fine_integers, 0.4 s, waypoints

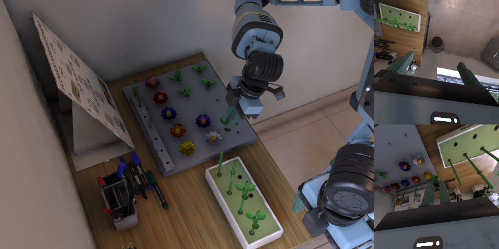R 425 -222 222, 35 -4 -94, 13 99 0, 13. L 501 208 467, 0 0 -100, 0 100 0, 110. Base. Camera 812 362 1178, -24 -53 -81, -91 41 -1
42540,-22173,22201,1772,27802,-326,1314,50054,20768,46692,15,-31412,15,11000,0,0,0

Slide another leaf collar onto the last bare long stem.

47299,-9848,28966,45,27873,10,14,50050,20773,46625,16,-31405,27,11000,-21,-16,3
